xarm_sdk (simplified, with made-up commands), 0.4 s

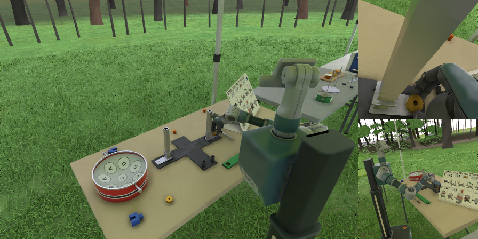R 606 -49 31, 0 17 -98, 100 -4 -1, 17, tips 4 31 122, 24 63 125, 5 64 125, -10 42 56, -22 42 51. Base. Camera -405 501 822, 82 -25 -52, -31 -95 -1
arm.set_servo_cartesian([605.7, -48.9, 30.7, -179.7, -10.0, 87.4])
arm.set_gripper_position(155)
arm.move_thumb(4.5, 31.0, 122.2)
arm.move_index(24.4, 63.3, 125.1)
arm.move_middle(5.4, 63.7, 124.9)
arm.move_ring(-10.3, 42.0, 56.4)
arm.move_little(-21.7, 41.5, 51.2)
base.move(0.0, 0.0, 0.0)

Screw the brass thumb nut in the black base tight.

arm.set_servo_cartesian([604.9, -49.2, 30.6, -179.6, -9.8, 86.1])
arm.set_gripper_position(2)
arm.move_thumb(22.7, 51.3, 116.7)
arm.move_index(22.0, 50.5, 121.4)
arm.move_middle(5.5, 53.6, 121.2)
arm.move_ring(-10.0, 43.3, 56.1)
arm.move_little(-21.2, 41.2, 51.5)
base.move(0.0, -0.1, -0.1)
